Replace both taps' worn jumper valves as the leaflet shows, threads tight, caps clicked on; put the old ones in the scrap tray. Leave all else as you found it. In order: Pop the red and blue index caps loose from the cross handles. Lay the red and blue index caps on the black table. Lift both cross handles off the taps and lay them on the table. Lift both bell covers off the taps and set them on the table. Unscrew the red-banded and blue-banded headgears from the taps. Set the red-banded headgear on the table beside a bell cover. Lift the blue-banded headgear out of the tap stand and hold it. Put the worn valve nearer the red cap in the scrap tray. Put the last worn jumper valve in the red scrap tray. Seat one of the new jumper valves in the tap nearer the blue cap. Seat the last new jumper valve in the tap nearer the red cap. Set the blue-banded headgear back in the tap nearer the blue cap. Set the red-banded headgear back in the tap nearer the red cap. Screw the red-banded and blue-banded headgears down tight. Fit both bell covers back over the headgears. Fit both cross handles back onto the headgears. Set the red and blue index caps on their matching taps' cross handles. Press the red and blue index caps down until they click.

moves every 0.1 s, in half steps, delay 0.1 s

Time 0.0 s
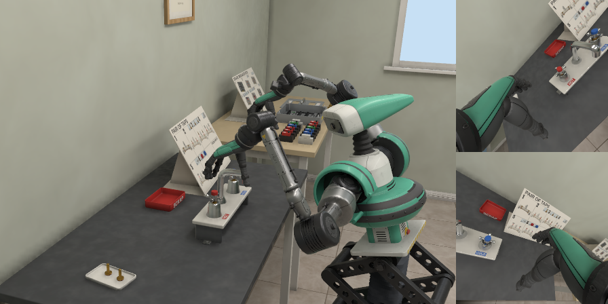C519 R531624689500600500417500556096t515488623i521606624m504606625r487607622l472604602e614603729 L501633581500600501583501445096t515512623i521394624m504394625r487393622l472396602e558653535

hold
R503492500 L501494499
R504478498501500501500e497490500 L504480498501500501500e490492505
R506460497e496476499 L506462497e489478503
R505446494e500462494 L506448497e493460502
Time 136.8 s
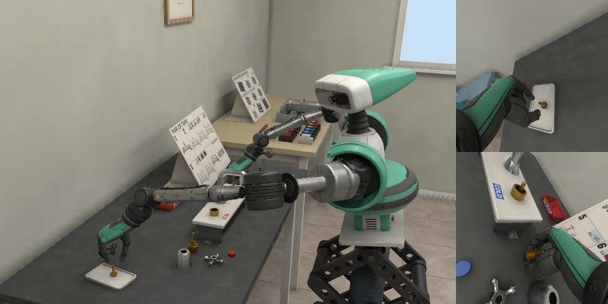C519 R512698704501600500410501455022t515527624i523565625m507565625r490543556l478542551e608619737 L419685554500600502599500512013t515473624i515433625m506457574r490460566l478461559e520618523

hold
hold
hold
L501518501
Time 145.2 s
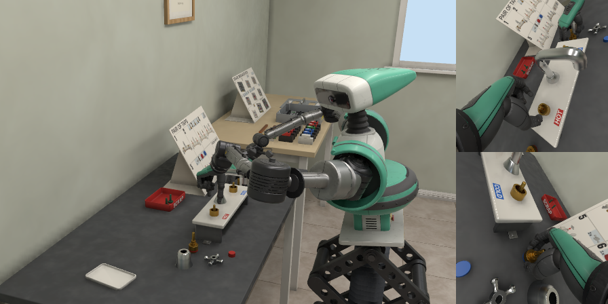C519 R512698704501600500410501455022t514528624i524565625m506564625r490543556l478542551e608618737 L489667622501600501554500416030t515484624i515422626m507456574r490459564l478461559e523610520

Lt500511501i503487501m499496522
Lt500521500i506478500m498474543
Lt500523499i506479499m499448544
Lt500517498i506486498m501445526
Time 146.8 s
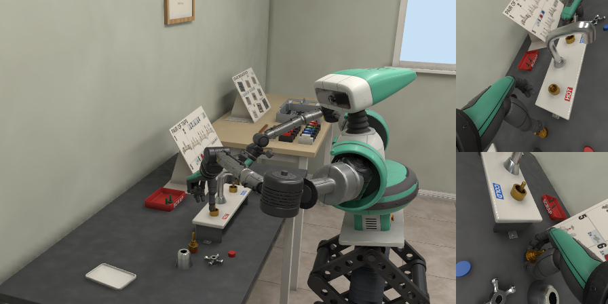C519 R512698704501600500410501455022t514528624i524565625m506564625r490543556l478542551e608618737 L481666605501600501550500413057t515495625i523424625m506421625r490459565l478461560e530614510

L471532437500504500500t500488500m500504500
L472536444500504500500t500499500i500501500m500501500
L482538461500504500500t500496500i500503500m500504500r500500499l501500498e511506488
L491534478t500497500i500501500m500501500r500500501l501500500
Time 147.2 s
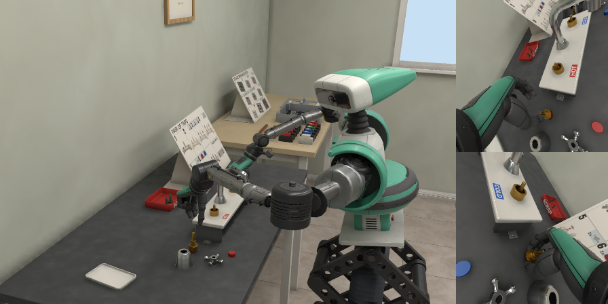C519 R512698704501600500410501455022t514528624i524565625m506564625r490543556l478542551e608618737 L475672594501600501547501412043t515484624i523427625m506426625r490459565l478461560e535619504

L495520490t500495500
L500508497m500500499r500500501l500500501
Lt500497500i500499500m500499500
Lt500498500
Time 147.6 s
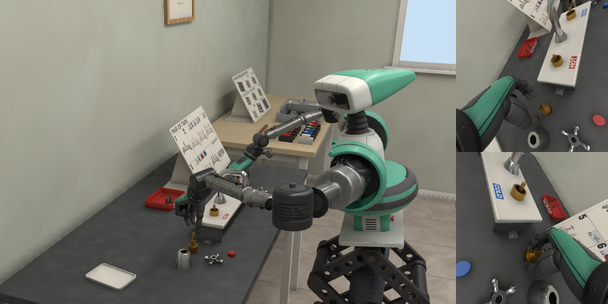C519 R512698704501600500410501455022t514528624i524565625m506564625r490543556l478542551e608619737 L474677591501600501547501411038t515481625i523428625m506428625r490459566l479461560e536620504

hold
hold
L500520500
L497542500
L499556499
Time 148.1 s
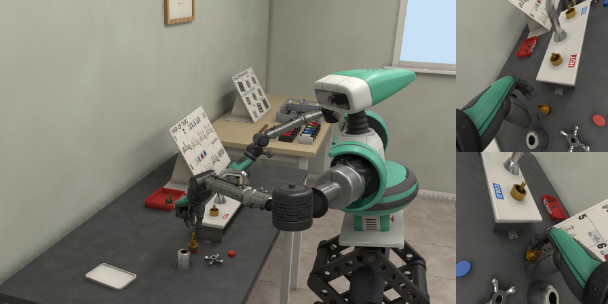C519 R512698704501600500410501455022t514528624i524565625m506564625r490543556l478542551e608619737 L474680591501600501547501411037t515479625i523427625m506427625r490459566l479461560e536620504

L500556500
L500552500
L500544500
L501534499
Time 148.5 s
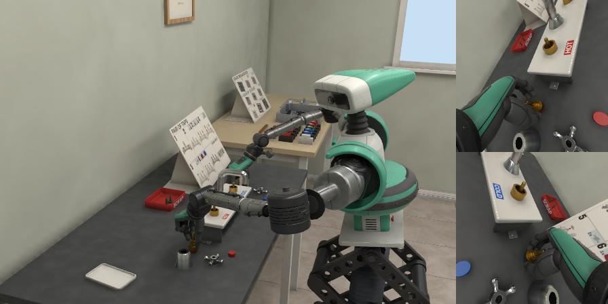C519 R512698704501600500410501455022t514528624i524565625m506564625r490543556l478542551e608619737 L474690591501600501547501411037t515479625i523427625m506427625r490459566l479461560e534623505

L501524499
L500512500
hold
hold
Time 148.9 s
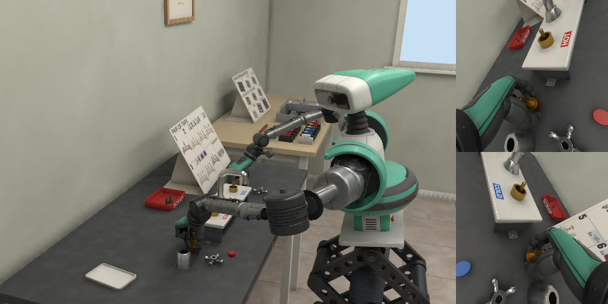C519 R512698704501600500410501455022t514528624i524565625m506564625r490543556l478542551e608619737 L474696591501600501547501411037t515479625i523427625m506427625r490459566l479461560e533624506

hold
R500498500t502514496i499491497 Lt500495500i500505500m500505500
L500500500500498500500
Lt500495500i500505500m500505500
L500500500500502500500t500495500i500505500m500505500
Lt500496500i500505500m500505500
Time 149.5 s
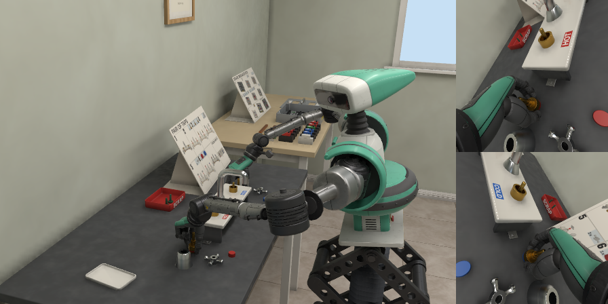C519 R512698704501600500410501455022t515527624i524564625m506564625r490543556l478542551e608619737 L474696591501600501547501412028t515475625i523432625m506432625r490459566l479461560e533624506

Lt499500500i500505500m500501500
Lt500495499i500501500m500502499
Lt501488497i499504499m500505498r500500498l500500498
Lt502483495i499506498m500507497r500500497l501500497
